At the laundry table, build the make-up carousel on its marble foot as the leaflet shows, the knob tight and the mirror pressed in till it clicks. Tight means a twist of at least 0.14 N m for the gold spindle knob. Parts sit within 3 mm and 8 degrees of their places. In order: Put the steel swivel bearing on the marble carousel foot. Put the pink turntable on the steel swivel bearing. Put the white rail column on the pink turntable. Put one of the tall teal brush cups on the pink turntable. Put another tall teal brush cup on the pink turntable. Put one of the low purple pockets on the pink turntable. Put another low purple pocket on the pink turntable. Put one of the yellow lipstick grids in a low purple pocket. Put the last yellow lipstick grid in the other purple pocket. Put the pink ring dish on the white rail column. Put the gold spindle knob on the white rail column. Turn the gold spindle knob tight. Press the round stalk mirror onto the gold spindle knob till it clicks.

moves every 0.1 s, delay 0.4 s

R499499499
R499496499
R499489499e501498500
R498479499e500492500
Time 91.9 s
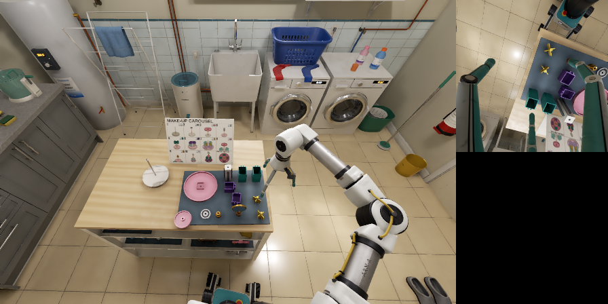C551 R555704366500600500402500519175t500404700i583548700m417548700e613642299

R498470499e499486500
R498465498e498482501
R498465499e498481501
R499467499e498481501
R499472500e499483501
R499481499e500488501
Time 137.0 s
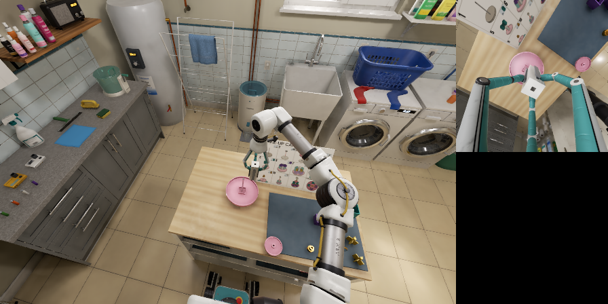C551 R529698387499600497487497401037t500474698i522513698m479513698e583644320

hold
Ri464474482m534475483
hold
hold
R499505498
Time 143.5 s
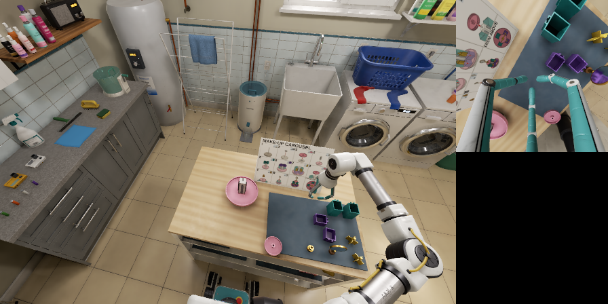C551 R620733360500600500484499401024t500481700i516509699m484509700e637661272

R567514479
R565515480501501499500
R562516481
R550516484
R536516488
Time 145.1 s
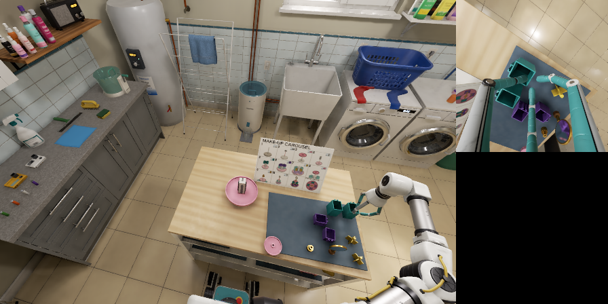C551 R670747346500600500482500402024t500481700i516509699m484509700e640665261

R498511499500500499500
Rt500506500i496497500m504497500
R498501499t500506500i496497500m504498500
Rt500506500i496498500m504498500
Rt500506500i496498500m505498500
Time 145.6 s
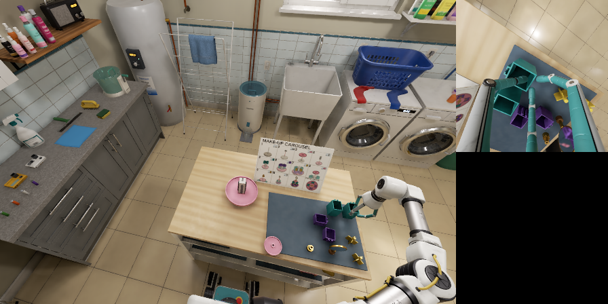C551 R670755346500600500481500402017t500486700i513508699m487507700e639668262

Rt500501500i496498500m505497500
Rt500500499i496497500m500499500
Ri495497500
Ri495496499
Rt500508497i492494496m510494496
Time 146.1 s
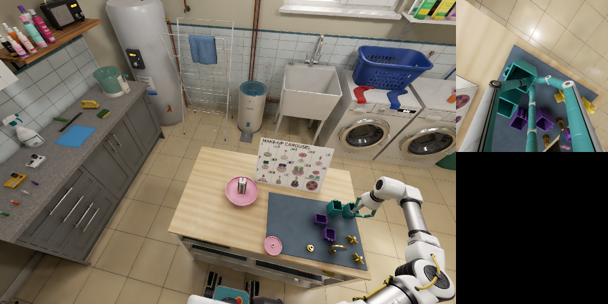C551 R670755346500600500481500402006t500492700i508506700m492505700e640668262

Rt500524490i473483485m530483485
Rt500538480i457474470m545474471
Rt500542477i452471464m547472466
Rt500540478m547472465
hold
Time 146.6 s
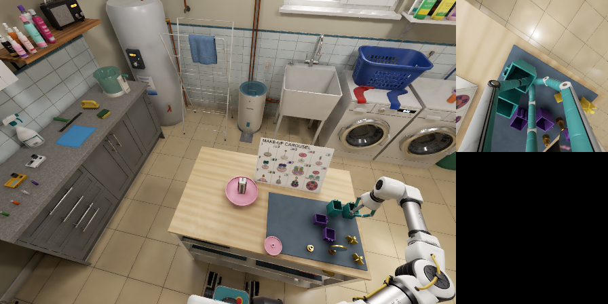C551 R670756346500600500481500402001t500492699i504504699m494504699e639668262

R499497499
R499488499
R499476499
R497458499
R496444499
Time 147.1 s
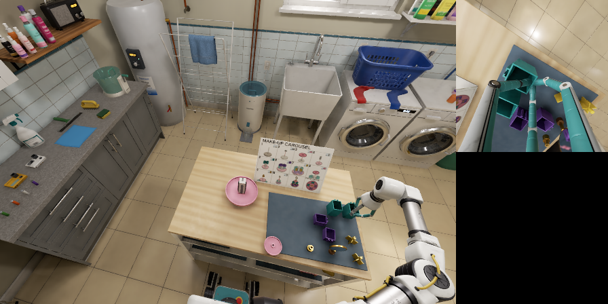C551 R670756346500600500481500402000t500495698i503504699m497504698e639668262

R491433500
R485429501
R475430502e501476501
R465433503
R453442504
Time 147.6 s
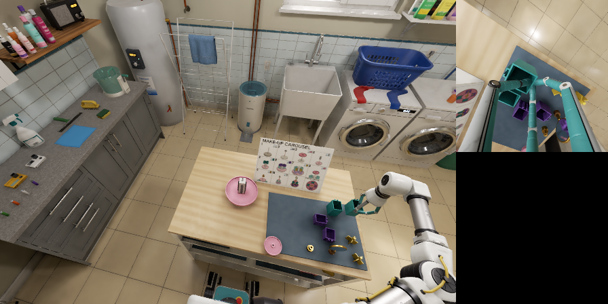C551 R670743346500600500481500402000t500495698i503504699m497504698e640665261

R443452505499499500500
R435464507
R430475507
R427485508
R425492507499499501500
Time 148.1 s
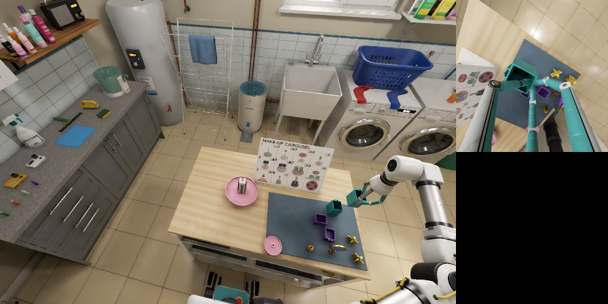C551 R656715348501600500481500402000t500495698i503504699m497504698e641655260

R424496508
R424499507e491498522
R424499507499499500500
R424499507
R424499507
